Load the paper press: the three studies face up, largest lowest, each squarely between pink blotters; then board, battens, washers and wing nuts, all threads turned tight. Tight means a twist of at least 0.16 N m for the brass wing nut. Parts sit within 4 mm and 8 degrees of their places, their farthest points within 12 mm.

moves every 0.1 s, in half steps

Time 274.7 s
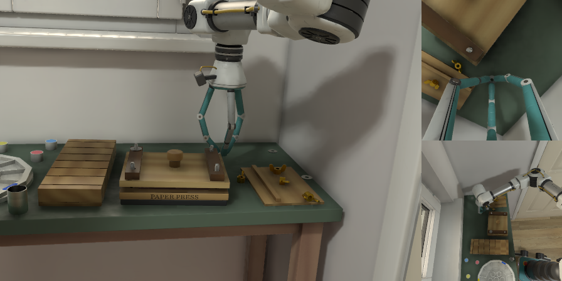C517 R512582501500600501473499596010t500489699i510506699m490506700e540499415

R474416420500452500500
R474422418498450500500
R477442432498460500500
R483460453498474500500
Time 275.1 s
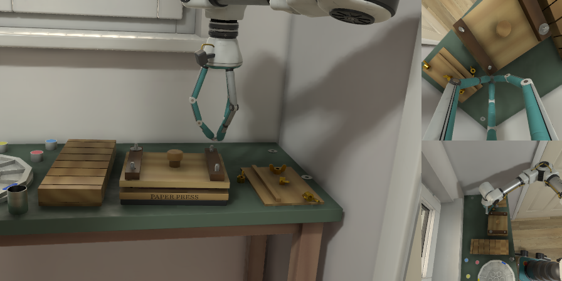C517 R508570489500600501449499586010t500489699i510506699m490506700e547492406

R488478473
hold
hold
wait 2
R497500492
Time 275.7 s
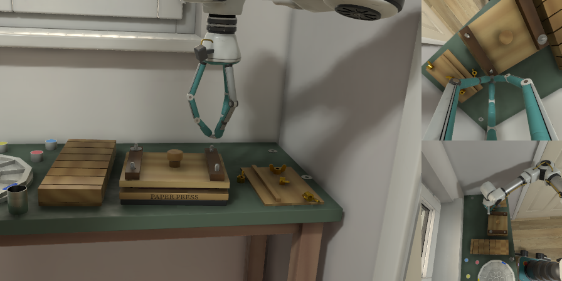C517 R507569486500600500446500584010t500489699i510506699m490506700e548490404

R493504485
R492510477
R490514477
R493514483
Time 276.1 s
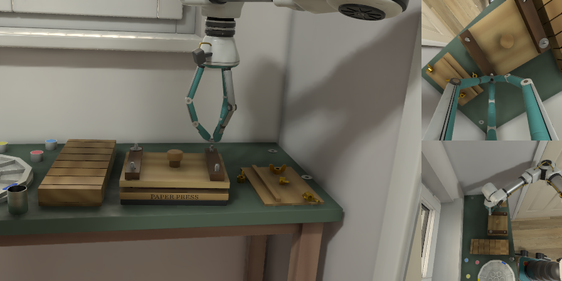C517 R506570483500600500446500584010t500489699i510506699m490506700e548490402

R495514492
R496514496
R496516498
R498514498
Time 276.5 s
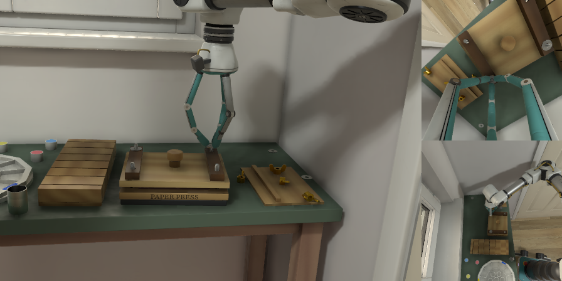C517 R506573483500600500446500584010t500489699i510506699m490506700e548491402

R498512498
hold
hold
hold
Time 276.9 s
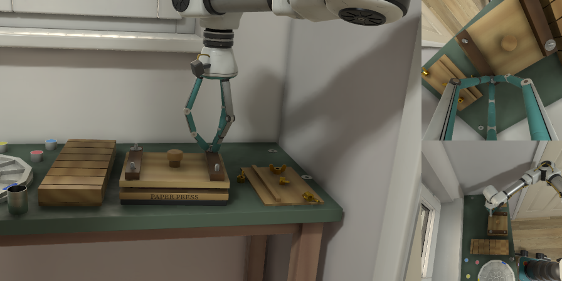C517 R506575483500600500446500584010t500489699i510506699m490506700e548492402

hold
Rt500505498i494496497m507496497
Rt500500499i499499499m502499498
Rt500494500i504502500m496502500
Rt500492500i506503500m494504500
Rt500493501m493504501
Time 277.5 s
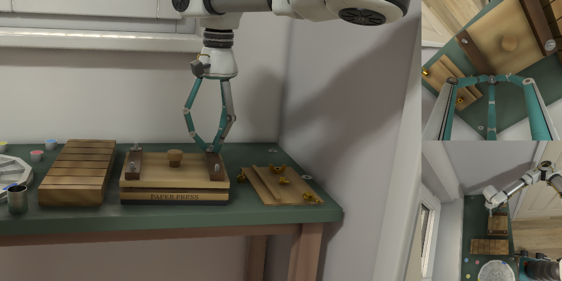C517 R506575483500600500446500584021t500483699i515508699m486508699e548492402

Rm496502500
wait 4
R498494498
R498488498
R504478506502506498500t500505500i496498500m504498500
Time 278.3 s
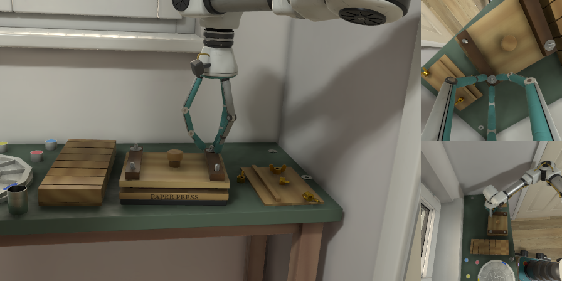C517 R506575482500600500446500584025t500481700i516509699m483509699e548491402

R514466521502518498500
R535468547504544494500t500501500i501500500m501500500
R557484574509576493500t500505498i495497498m506497498e486506533
R571506593513600491500t500501500i499499500m501499500
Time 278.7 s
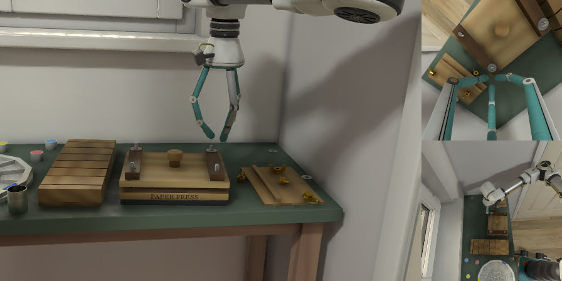C517 R511570490503600502466499594018t500485699i514508699m487508699e547491405

R579518600519614489500
R579524600521618489500t500498501
R579526598525620492500
R577530598529618494500
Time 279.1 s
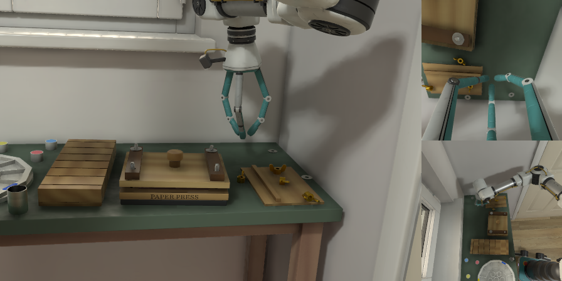C517 R525574508512599508533489594015t500486700i512507699m488507699e541497413

R577534596531618494500e452540553
R573536592532610496500e450536556
R568538587530596498500
R557532572524572498500
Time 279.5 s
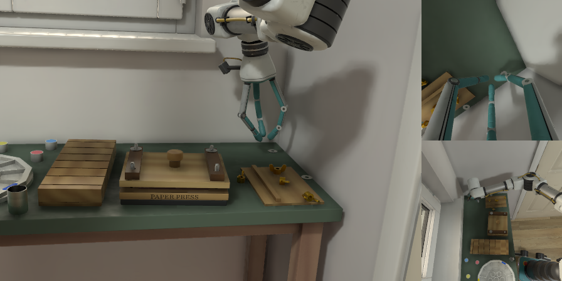C517 R539581525521597514583475551015t500486700i512507699m488507699e533503423

R542524553518548497500
R526514532510526499500
R511506513506512498500
hold
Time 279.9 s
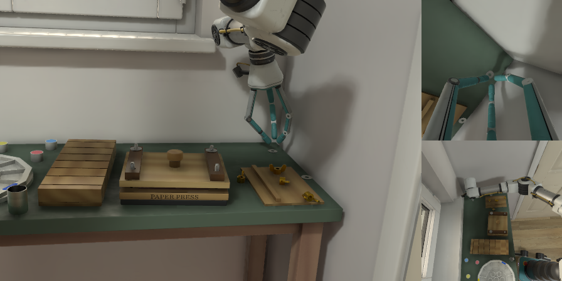C517 R545584532524596516591472529015t500486700i512507699m488507699e527505429

hold
hold
R498496498
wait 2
R498494498
hold
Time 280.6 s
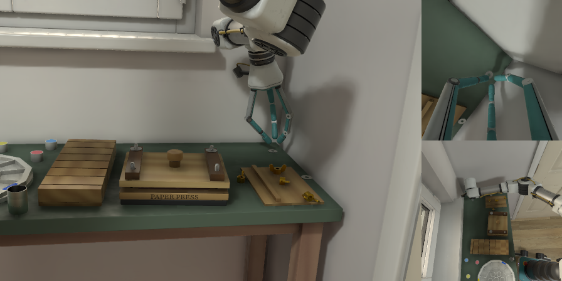C517 R545584533525596516591471529015t500486700i512507699m488507699e527506429

hold
hold
R498500498t500503500i498499500m502499500
R500502500t500505500i496498500m504498500
R500508500t500505500
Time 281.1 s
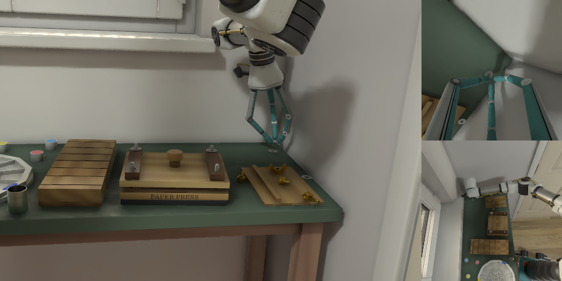C517 R546585533525596516591471529009t500490700i510506699m490505699e527506429

R502512502t500505500i496498500m504498500
R502514502t500505500i496498500m504498500
R502514502t500505500m504498500
R500516500t500504500i496498500m504498500
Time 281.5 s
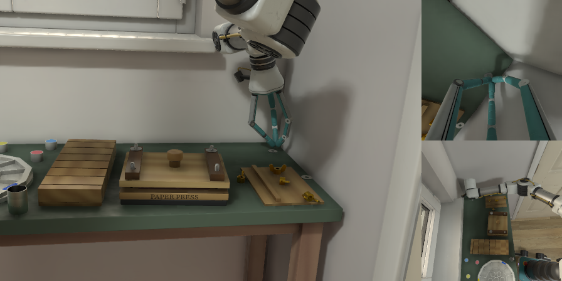C517 R546587533525596516591472529001t500494700i506504699m494504699e525507430

R500516500i496498500m504497500
R498516498t500502500i499499500m501499500
R498512498t500507497i494496497m506496497
R489508491t500507497i494496497m507496497
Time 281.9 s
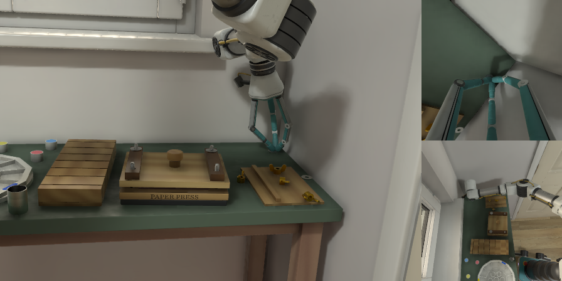C517 R546591534525596516591471529000t500496700i505504700m495504700e524508430

R479502482
R472500476
R468500474
R464500471
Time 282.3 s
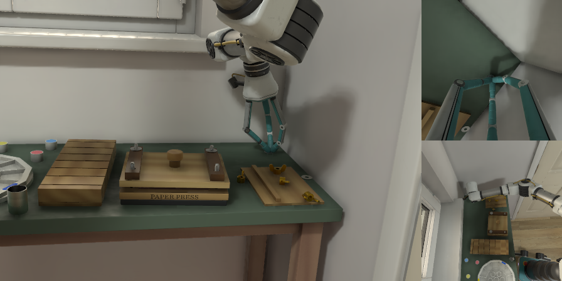C517 R542591530525595517591471529000t500497699i506504700m496505699e526509427

R462498471
R470488478
R481476487
R488468493t500499499i499499498m500498498e510486499
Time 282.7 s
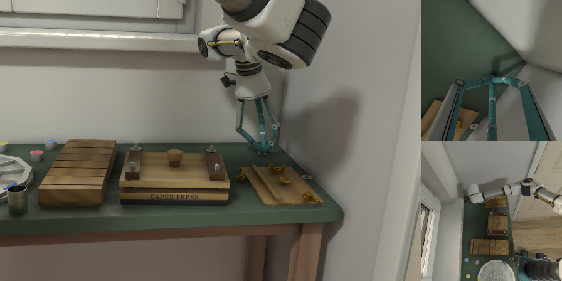C517 R538589527525595516591471529000t500496699i506504700m495504700e528510424

R492466495t500488500i509504500m491504500
R496472496t500481500i515508500m485508500
R498476498t500483501i514508501m485508501
R498484498m491505500
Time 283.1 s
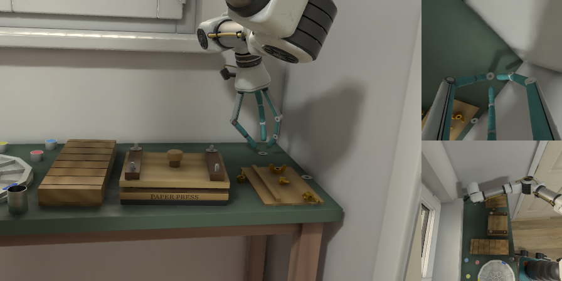C517 R537585527525595516591471529032t500477700i519511700m481511700e530507424

Rt500497500
hold
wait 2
R500494500498504506500t500503500i497498500m502499500
R504494502493506514500t500505500i496497500m504497500
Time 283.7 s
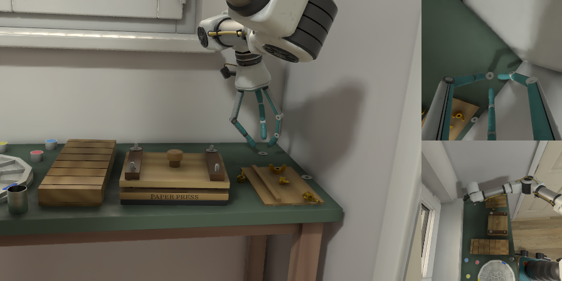C517 R537584527524596516592472529035t500476700i520512700m479512699e530507424

R510494507486514527500t500505500
R511498509479518537500t500503499i497498499m503498499
R510498507479518537500t500505498i494497498m506497498
R504500504484514529500t500501500i499500500m501500500
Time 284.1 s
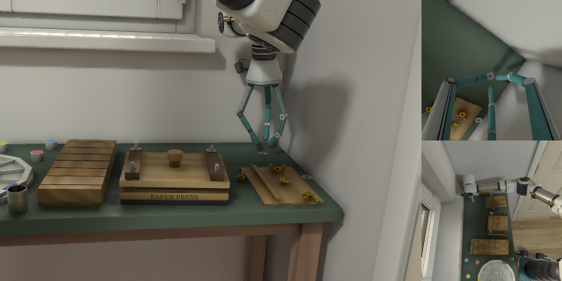C517 R538585528507600504597492522023t500482699i515508699m484509699e524504433

R502498500491508515500t500499501i501501501
hold
hold
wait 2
R496500496
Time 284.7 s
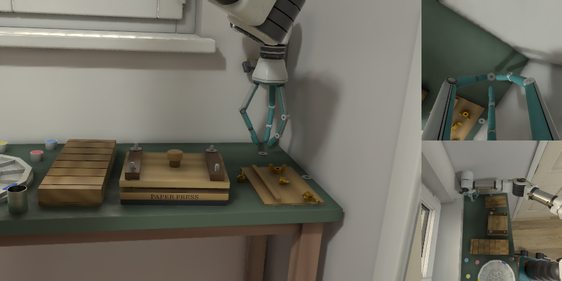C517 R539585528500600500598500518024t500481700i516509700m484509699e520502437

R496508496
R496516496
R498524496
R498524496
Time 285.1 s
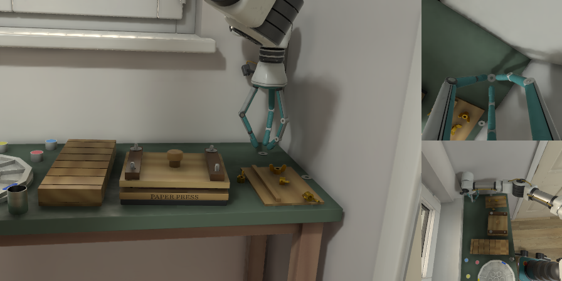C517 R538588528500600500598500518024t500481700i516509700m484509699e520503437

R498520498
R496512498
R496506498
hold
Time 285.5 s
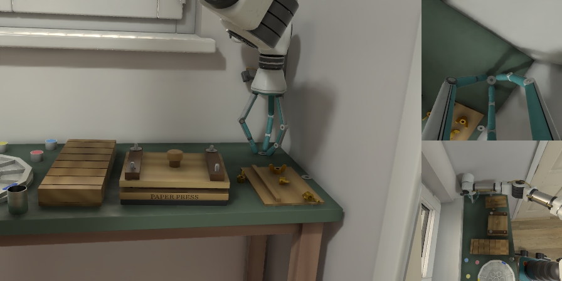C517 R538591528500600500598500518024t500481700i516509700m484509699e518504438

hold
R498498496t500503500i498499500m502499500
Rt500505500i496497500m504498500
Rt500505500
Rt500505500i496497500m504498500
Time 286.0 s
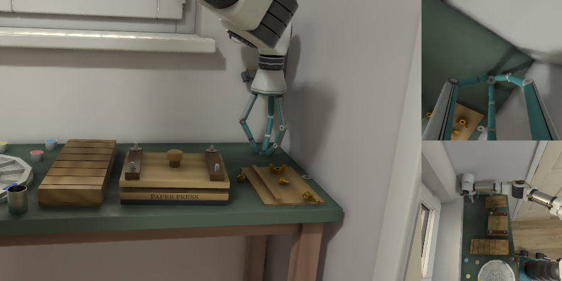C517 R538591528500600500598500518018t500485700i514508700m486508699e518505438

Rt500505500i495498500m504498500
Rt500505500i495498500m504498500
Rt500505500i495498500m504497500
Rt500501500i495497500m500499500
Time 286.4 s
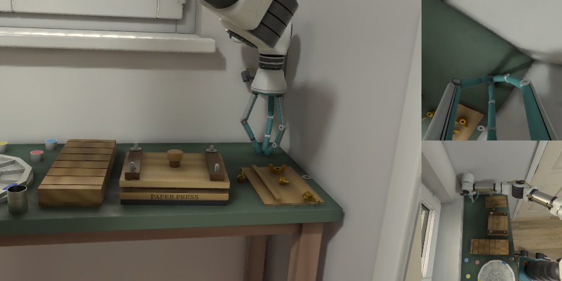C517 R538591528500600500598500518010t500489700i510506700m489507700e518504438

Rt500504498i496497498m504497498
Rt500507497i492495496m508495496
Rm508496497
Rt500507498
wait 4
R496496496
hold
R498492496
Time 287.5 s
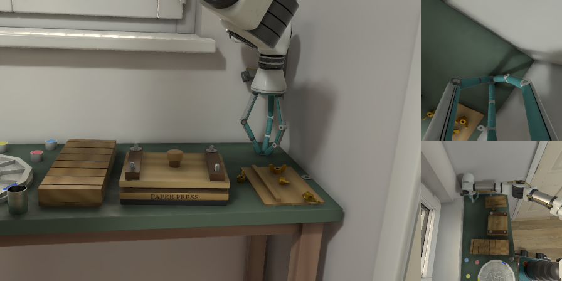C517 R538591528500600500598500518010t500490700i510506700m489507700e518504438

R496486496
R493474487500494500500
R486464473500484500500
R476458446500464500500e563494438
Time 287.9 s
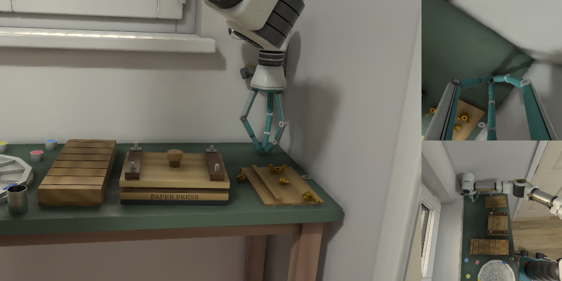C517 R538588526500600500598500522010t500490700i510506700m489507700e521504435

R466456417500444500500
R457456399500424500500
R452458390498412502500
R450460388498406502500
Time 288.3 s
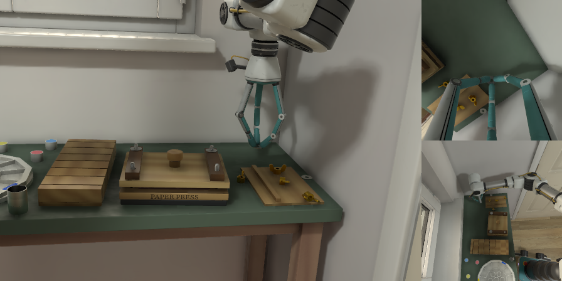C517 R532581511501600501582499558010t500490700i510506700m489507700e536502419

R450464388498404502500
R450466388498404502500
R450468388498404502500
R452468390498402500500
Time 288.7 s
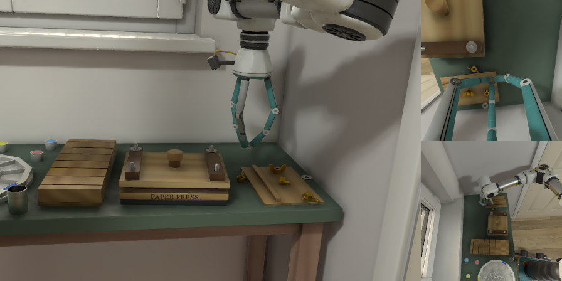C517 R524575492501600501538499593010t500490700i510506700m489507700e546496403

R452470390498400500500
R452472390498400500500
R452476390498404502500
R454480394498416502500
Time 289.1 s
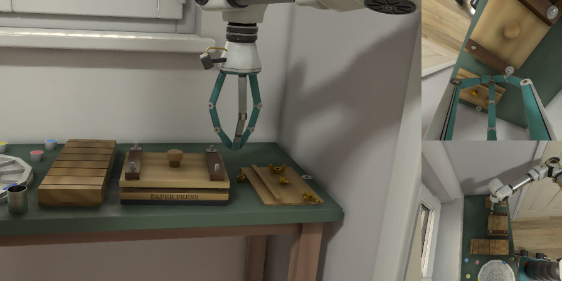C517 R516571474501600501479499598010t500490700i510506700m489507700e553486390

R457482403498430502500
R465486425498450502500
R476490448498468500500
R486494471
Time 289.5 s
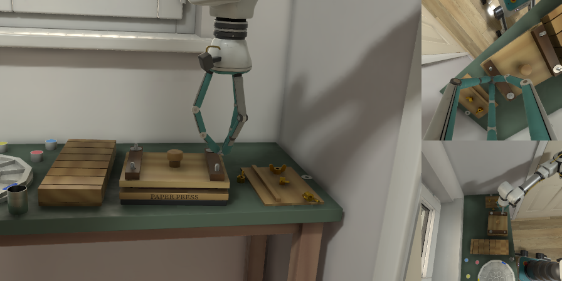C517 R510569460500600500448500585010t500490700i510506700m489507700e556478382

hold
R496498496
R496498498500500502500
hold
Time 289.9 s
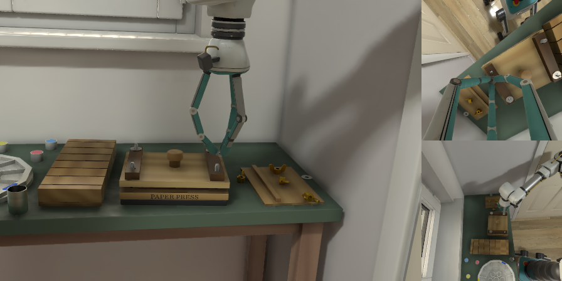C517 R509569458500600500446500584010t500490700i510506700m489507700e556478382

hold
hold
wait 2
R500498500
hold
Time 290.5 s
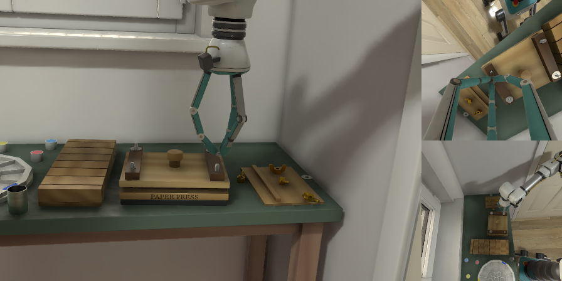C517 R509569458500600500446500584010t500490700i510506700m489507700e556477381

hold
R498498500
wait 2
R494500494
R491504485
R488510479
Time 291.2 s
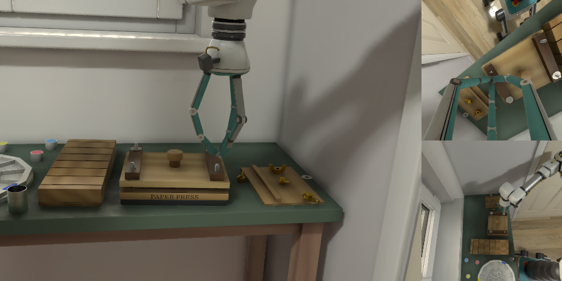C517 R509569458500600500446500584010t500490700i510506700m489507700e556477381

R488514479
R489516485
R495516492
R496516496
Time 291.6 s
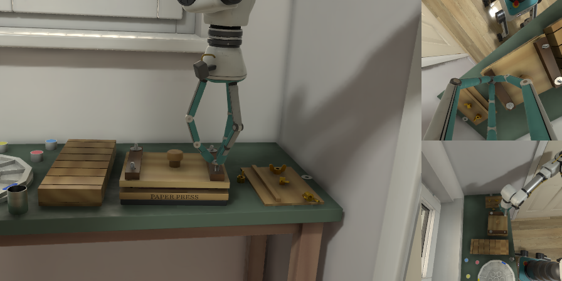C517 R508572455500600500446500584010t500490700i510506700m489507700e556477380

R498516498
R498514498
R498510498
hold
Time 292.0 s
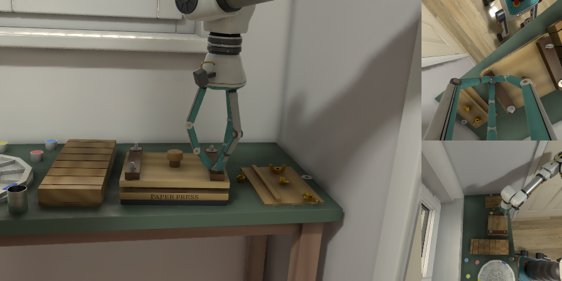C517 R508575455500600500446500584010t500490700i510506700m489507700e556478381

hold
hold
Rt500506498
Rt500503499i496497498m505497498
Rt500496499i502501499m499500499
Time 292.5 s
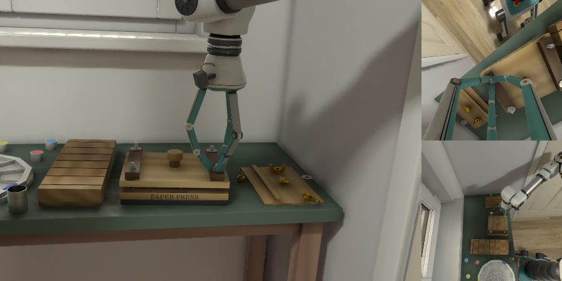C517 R508575455500600500446500584010t500490700i510506700m489507700e556479381

Rt500492500i506503500m495502500
Rt500491500i507504500m495503500
Rt500495501
R498498500
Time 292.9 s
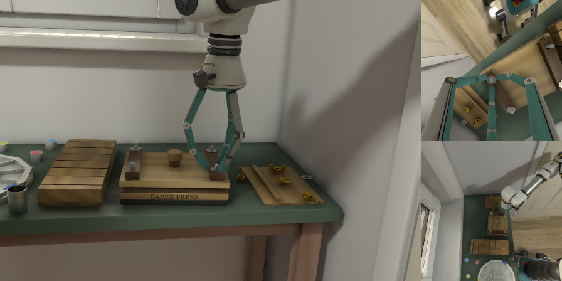C517 R508575455500600500446500584025t500481700i517510699m484509699e556479381

hold
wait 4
R496494498
R496480498
R498466498
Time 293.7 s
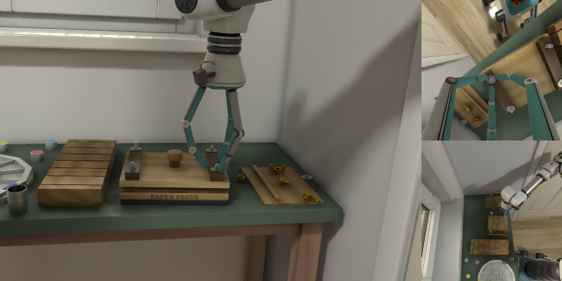C517 R508574455500600500446500584025t500481700i517510699m484509699e556478381

R498464498
R498470498
hold
R498490500
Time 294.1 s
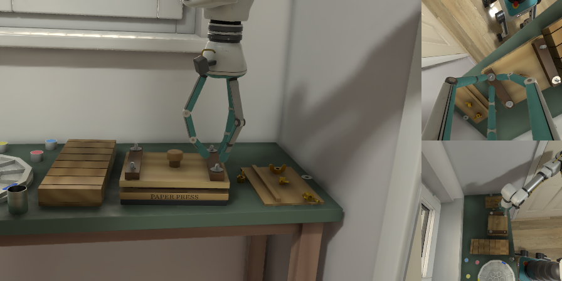C517 R508570455500600500446500584025t500481700i517510699m484509699e556476380

hold
hold
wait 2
R498500498e500490500
Re500484500
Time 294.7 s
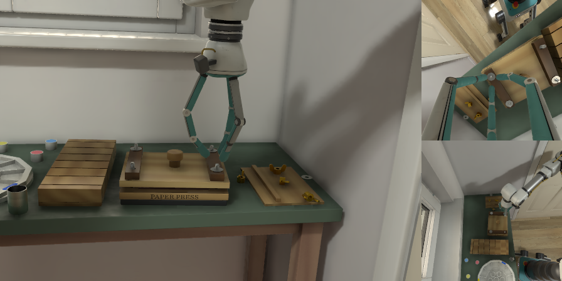C517 R508569455500600500446500584025t500481700i517510699m484509699e556476380

Re498480502
Re498476502
Re496476502
Re496472504
